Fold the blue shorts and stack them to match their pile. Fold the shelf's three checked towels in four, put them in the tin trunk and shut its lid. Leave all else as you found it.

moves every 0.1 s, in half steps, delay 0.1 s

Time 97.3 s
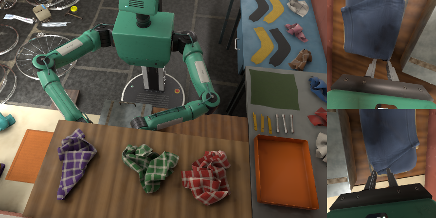C563 R411788335517595474498474403030e350721425 L464789334494597475502526597030e551749386

hold
L501500502
hold
hold
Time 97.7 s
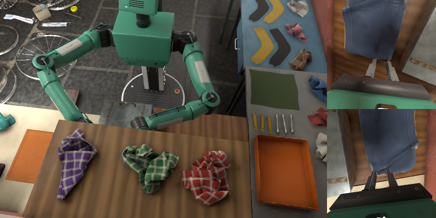C563 R411788335517595474498474403030e350721425 L464788334494596474502526597030e551749386

hold
L501500502
hold
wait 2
R504496519497500495500 L507496517497500499500
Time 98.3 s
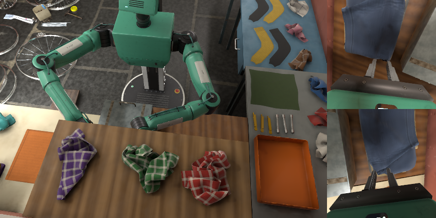C563 R411788335517595474498474403030e350721425 L464789333494596474502526597030e551749386

R504494538495500489500 L514492531494502502500
R506490562494500480500 L522488550491506504500
R507490575493500476503e435514554 L528486563491506504500
R505490579496500473500e436516558 L535484566497502507500
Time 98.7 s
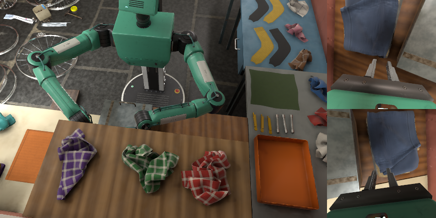C563 R412787344527592471494471404030e342722431 L468787341492595470504531595030e557750387

R504490577500498471505e442522557 L540482562505496511500
R505492574504498471500 L545482556515490514500e560504524
R505494572508498473504 L549480554521488517500e560506527
R504492570511498473500 L550478553522486519500e559506530
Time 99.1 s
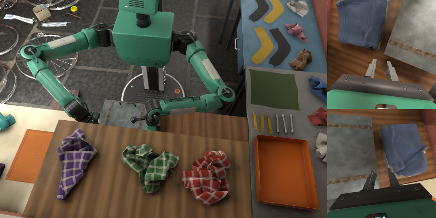C563 R413786360545584471489473404039e329726444 L476784354485595474498526597030e571750392

R502492571510498472504 L550480553524486518500
R503490573510498472500 L549478554523486516500
R503492573508498473500 L548476552523486516503
R503492573508498473500 L551470550518486512500
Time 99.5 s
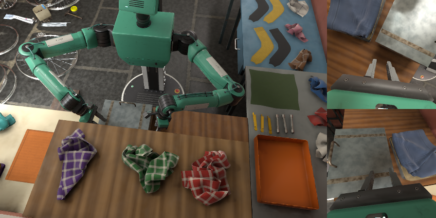C563 R414784375562575477485482403043e320733456 L487779365475596488485509599030e584752399

R505492572508498473500 L553462546512488507503
R507492575508498473500 L554454541506490501500
R507494575506498474500e476528560 L556450539503490498504
R507494575506496474500e481524557 L558450538502490496500
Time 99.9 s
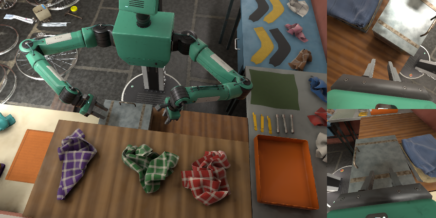C563 R415783391576562481483490402043e313740469 L498771374471596492476501597041e595750407

R509492574506496474500e482526558 L556450537502490496503
R507494568506498477500e485522556 L550454534502492496500
R505494557505498479500e490518546 L544460528501492497500
R503494544504498485500e494512533 L533470524501494497500
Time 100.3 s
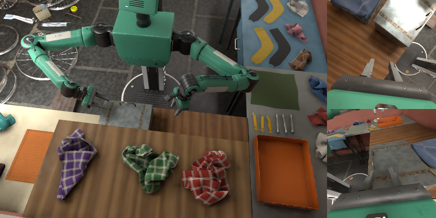C563 R417781406586548484484497401043e309745483 L510761381474596492470500595044e603745414

R504498531502498489500e496508522 L523480516
R501498516 L513490508502498499500
hold
R501498502
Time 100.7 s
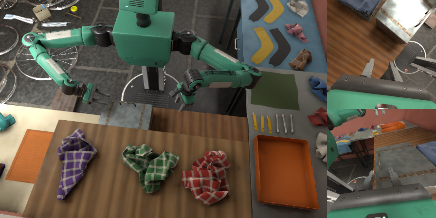C563 R417781411589542486484499401043e308747489 L514757384476597491467500594044e606743418

hold
hold
R508502502500496500500
R516508502502492499500
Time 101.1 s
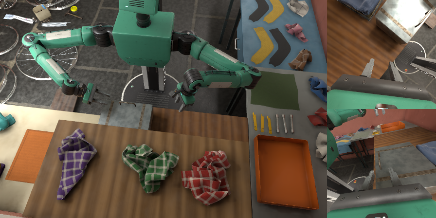C563 R417781411589542486485499401043e308747489 L514757384476597491467500594044e606743418

R524514500502486499500
R530518501500482500500
R533520499498480501500
R533520499498480501496
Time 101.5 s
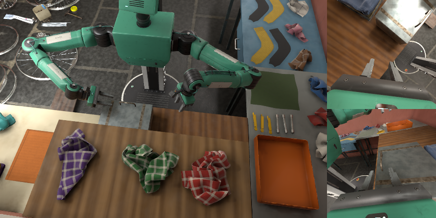C563 R423784411591542496496500400043e310748481 L514758384476597491467500594044e606743418

R534518501500486500500
R534516504500492500493
R529514504500496500500
R527512504500500500497
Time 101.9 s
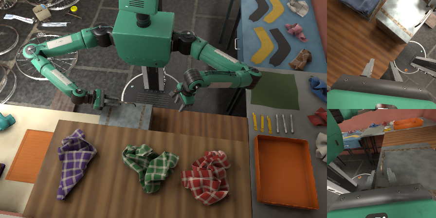C563 R430788410591542505505500400033e313750471 L514758384476597491467500594044e606743418

R521508503500500500500
R514504503
R507502503
hold
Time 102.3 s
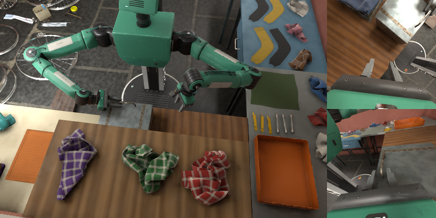C563 R434790411591542505506500400030e314751467 L514758384476597491467500594044e606743418

R501498502
R501498502500500500470
hold
hold
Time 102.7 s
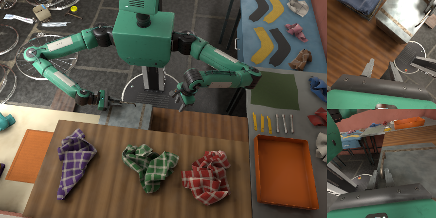C563 R434790411591542505506500400010e314751466 L514758384476597491467500594044e606743418

R499498503
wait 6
R499496503
R499490503500498500500
R498486501504498499500e501492494
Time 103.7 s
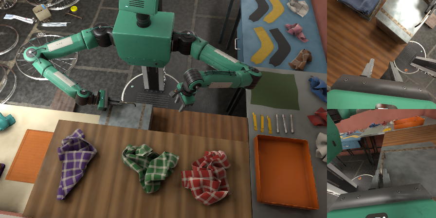C563 R434790411591542505505501400008e314751467 L514758384476597491467500594044e606743418

R500484500504498499500e503490491
R500484500503498498500e503494493 Le500496500
R500484500503498498500
R500484500503498498500
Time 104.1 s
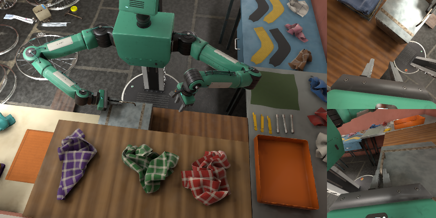C563 R434788410591541507505506400008e314749466 L514758384476597491467500594044e606743418

R500486500503498498500
R500484500503498498500
R500486500502500499500
R499486498502500499500
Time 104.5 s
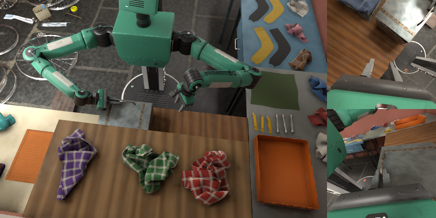C563 R434785410591540509505511401008e315749465 L514758384476597491467500594044e606743418

R499484498503498498500
R499484498503498498500
R499486498503498498500
R499486498503500498500
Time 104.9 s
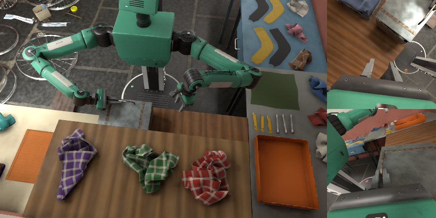C563 R434783409591539511505515401008e315748464 L514758384476597491467500594044e606743418

R499486498503500498500
R499484498503498498500
R499484498503498498500
R499486498502498499500
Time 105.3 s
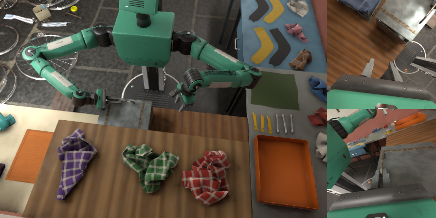C563 R433781409592538513505520402008e315747464 L514758384476597491467500594044e606743418

R499486498502500499500
R499486498503500498500
R499486496503498498500
R499486496503498498500
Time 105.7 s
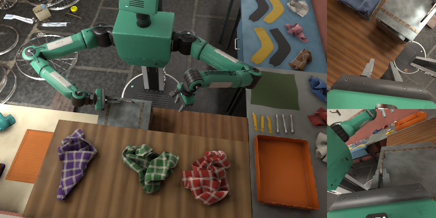C563 R433778408592537514505524403008e315747463 L514758384476597491467500594044e606743418

R499486496503500498500
R499486496503500498500
R499486496503500498500
R499486496503500498500
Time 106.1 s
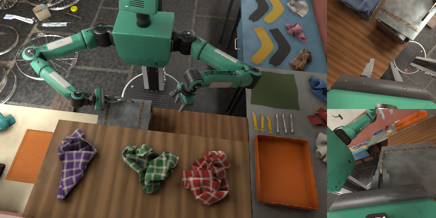C563 R433776407592535516506529404008e316746462 L514758384476597491467500594044e606743418

R499486496503500498500
R499486496503500498500
R499488496
R499492498499498498500
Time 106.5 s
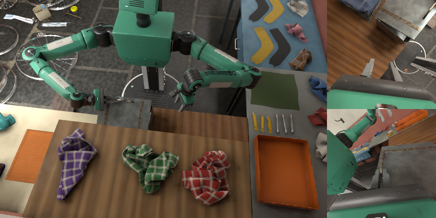C563 R433773406592534518506534406008e316746461 L514758384476597491467500594044e606743418

hold
hold
R498484494503500498500
R498470487512500497500
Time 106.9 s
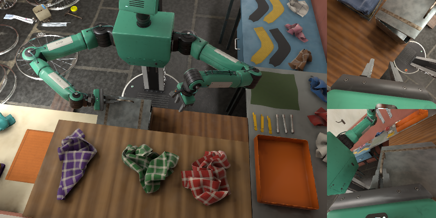C563 R433773406592533518506535406008e317746461 L514758384476597491467500594044e606743418

R496458476521500495500e511486478
R496450469527500494500e517486469
R494448463529500493500e517486469
R495452460529500493500e517494469
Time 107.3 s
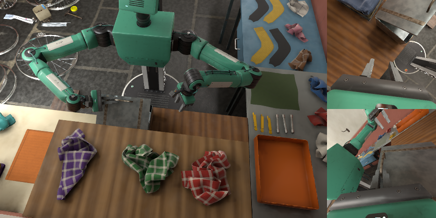C563 R432765401593528524507550413008e319743456 L514757384476597491467500594044e606743418

R494454456528500495500e519490468
R493456454528500495500
R493460451530502494500
R492462450530502494500
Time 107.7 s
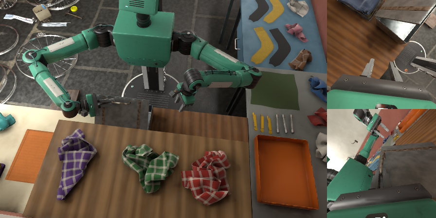C563 R431755393594518529510568428008e323741450 L514758384476597491467500594044e606743418

R491468448529502493500
R492470445529502493500
R491474444528502495500
R492478442528502495500e532496461
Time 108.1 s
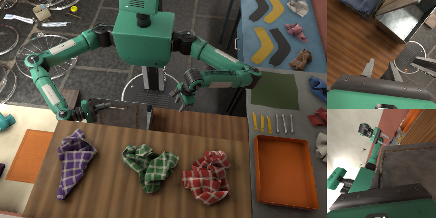C563 R429748382594506532513583446009e328741442 L514758384476597491467500594044e606743418

R491482441530502494500
R491486441530502494500
R491490444528502495500
R491496448524502496500
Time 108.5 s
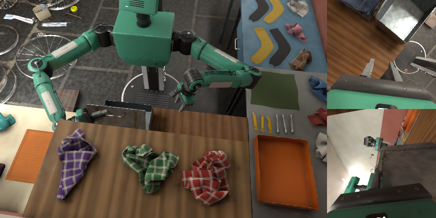C563 R427743370594495533516593468008e334740435 L514758384476597491467500594044e606743418

R492498452521502495500
R493502454521502495500
R494504463518502498500
R495504472512502499500
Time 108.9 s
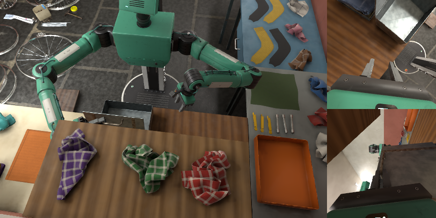C563 R426742359594486531519597486009e340743428 L514758384476597491467500594044e606743418

R497506485504502499500
hold
Re503498498
hold
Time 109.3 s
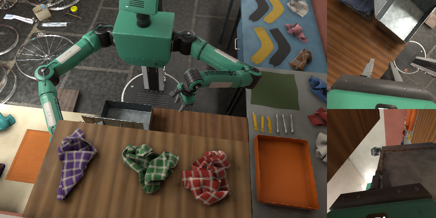C563 R425742355594483530520598493009e343744426 L514758384476597491467500594044e606743418

hold
hold
R498504497500502500500
R498506489503502501500
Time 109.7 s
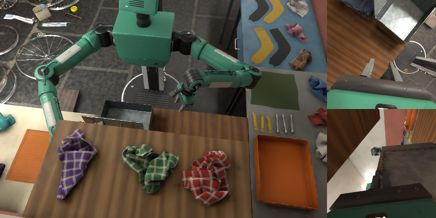C563 R425742355594483530520598493009e343743426 L514758384476597491467500594044e606743418

R497506488504502499500
R498506489504502499500
R498506489503502498500
R498506489503502498500
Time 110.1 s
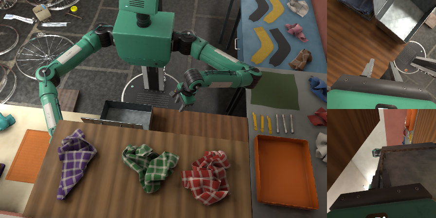C563 R425742353594481529521598498008e344744425 L514758384476597491467500594044e606743418

R498506489503502501500
R498506489503502501500
R498508489504502499500
R498508489504502499500
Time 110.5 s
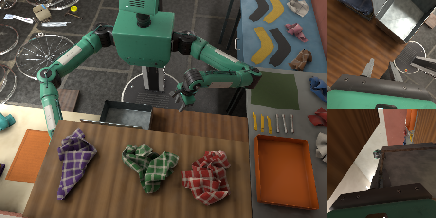C563 R424742350594479528521598502009e346744424 L514758384476597491467500594044e606743418

R498508489504502499500
R498508489
R498508489503502501500
R498508489504502499500
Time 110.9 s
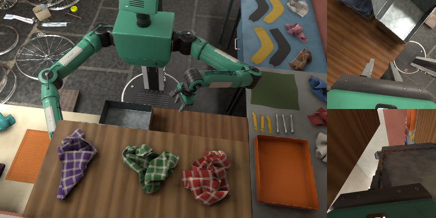C563 R424743348594477527522597506009e347745423 L514758384476597491467500594044e606743418

R497508488504502499500
R498508489504500499500
R496508491504500499500
R496508491
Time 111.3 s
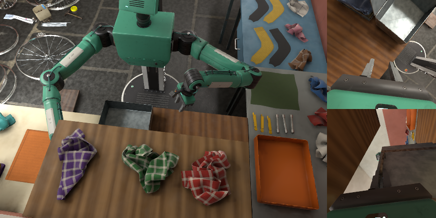C563 R424743345593475525523597512008e349747421 L514758384476597491467500594044e606743418

R496508491502502499500
R496510491504502499500
R498510489504502499500
R498498504497500499500
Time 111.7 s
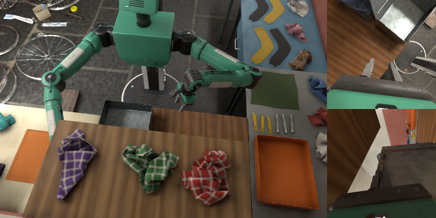C563 R423744343593473524523596515008e351748420 L514757384476597491467500594044e606743418

R498498508496500501500
hold
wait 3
R499498503500500500500
hold
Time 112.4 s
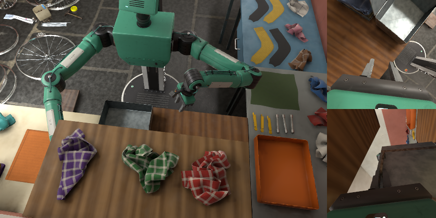C563 R423744344593474525523596515008e351747420 L514758384476597491467500594044e606743418

hold
hold
R499498503500500500500
hold
hold
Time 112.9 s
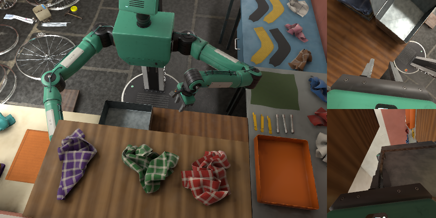C563 R423744344593475525522596517008e351747420 L514758384476597491467500594044e606743418

hold
R499498503497500499528
hold
hold
hold
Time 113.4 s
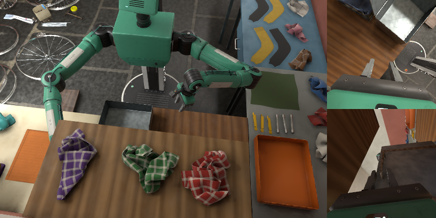C563 R423743344593475526522596516036e351747420 L514758384476597491467500594044e606743418

hold
hold
R499498503500500500482
R488502501498502497500
R478506496496502498505
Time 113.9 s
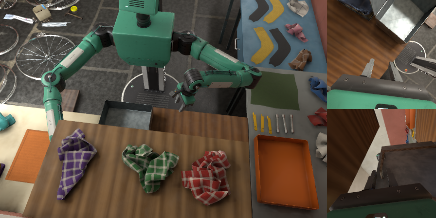C563 R423743344593475525522596516020e351747420 L514758384476597491467500594044e606743418

R471508493
R472504495
R482502498
hold
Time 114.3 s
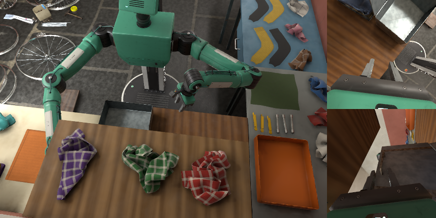C563 R417745342593474525523596514035e351749420 L514758384476597491467500594044e606743418

hold
R499498503
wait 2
R480498506 L498498501500498500500
R458498509 L500496500500496500500
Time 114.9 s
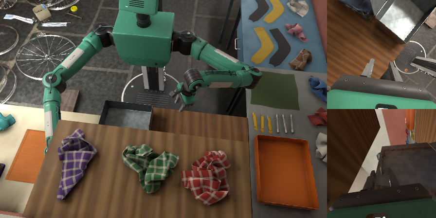C563 R417745342593474525523596514035e351749420 L514758384476597491467500594044e606743418

R434500513 L499494498498494501500
R419502516 L497494499498492501500
R410502518e483502514 L499494498500492500500
R411500519e485498513 L498494497500492500500
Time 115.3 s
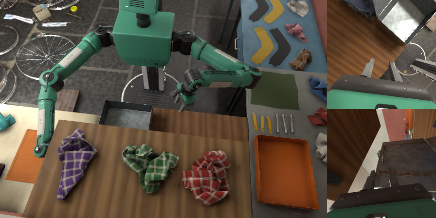C563 R402746344593474525523596514035e347750423 L514757383475596490462500593044e606743418

R422500524496500501500 L498494497498492501500
R440502529488500501500 L499494498498492501500
R467502540479500502500 L501492497498490501500
R491502550471500503500 L501494497500490500500
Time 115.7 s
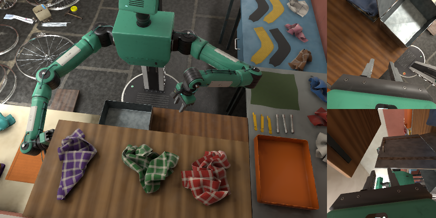C563 R387747349594476526522597508035e342749427 L514756382476596488456501590044e606741418

R500502553466500504500 L499494498500492500500
R502502552465500505500 L498494497498492501500
R502504552466500506500 L499494496498492501500
R502502552466500506500e467484537 L501494497498492501500e499500498
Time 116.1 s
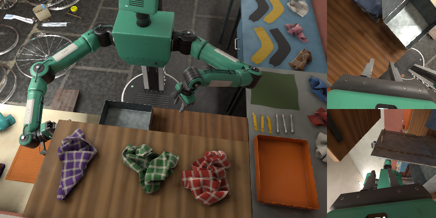C563 R387747360594486530519597485035e333747435 L513755381476596486451501587044e606741417

R500502553465500505500e470484537 L499494498500490500500e497500495
R500502550465502505500 L499494498500490500500e492502491
R501504548467500505500 L499494496500492500500e497500495
R502504545467498505500 L501494497498492501500
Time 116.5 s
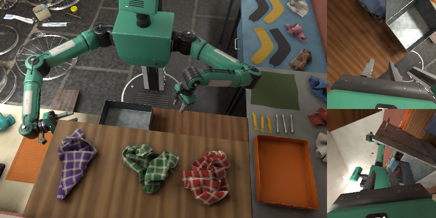C563 R387748371595498531515590460035e326744445 L513754380477596484445501583044e605741417

R504502534467496508500 L501494497498492501500
R506500520469494511500 L501494497498492501500
R509500513470490513500 L501494497498492501500
R508502512470490513503 L501494497500492500500
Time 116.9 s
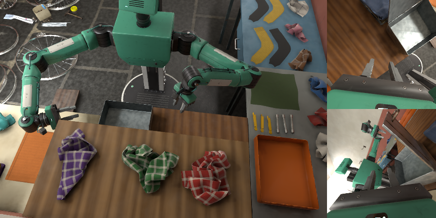C563 R388749377593512534511579440035e322743450 L513753379477596481440501580044e605740416

R508500512469490511500 L501494497500490500500
R508500512469490511500 L498494497498490501500
R509500513470490513500e503478498 L499494498498492501500
R508500512470490513500 L499494498498492501500
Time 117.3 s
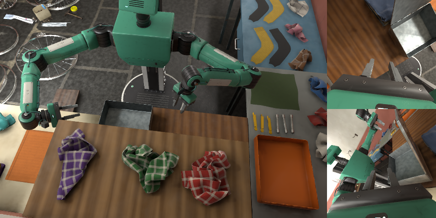C563 R390750379589528536510565425035e322740450 L513752378478595479435501576044e604739416

R508500512470490513500 L501494497498492501500
R507500510467492513500 L501494497500492500500
R505500511467492513500 L501494497500492500500
R505500511470490513500 L499494498498492501500
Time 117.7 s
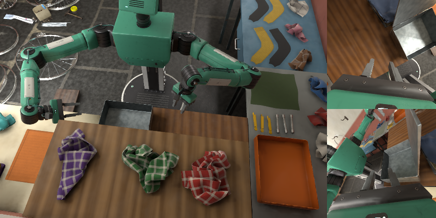C563 R391750381583545533510547412038e322736451 L513751377479595478430501572044e603739415

R507500510470490513500 L501494497498490501500
R508500509469490511500 L501494497500490500500
R507498510469490511500 L501494497500492500500
R506498508470492513500 L499494496498492501500
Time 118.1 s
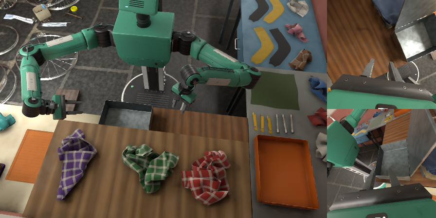C563 R393751383576559527514527405038e321734454 L512750376480595476425501567044e603738415

R506498508470492513500 L501494497498492501500
R507498507469490511503e497484509 L499494498498492501500
R506498508469490511500 L499494498498492501500
R506498508470490513500 L501494497500492500500
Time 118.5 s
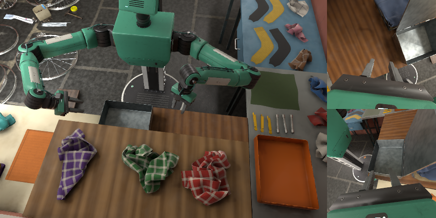C563 R394751384568571518519506402041e320732456 L512749374481595474422502562044e602737414

R506500508470492513500 L501494497500490500500
R507498507469492511500 L499494496498490501500
R507496507469490511500 L499494498498492501500
R507496507470490513500 L499494498498492501500
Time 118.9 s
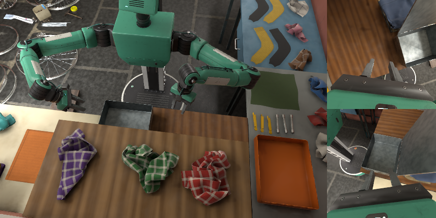C563 R395751385560580505526486404041e318731460 L512748373483594472417502556044e601736413

R506496505470490513500 L501494497498492501500
R506496505469490511500 L501494497500492500500
R507496507469490511500 L501494497500492500500
R507496507469492511500 L501494497498492501500
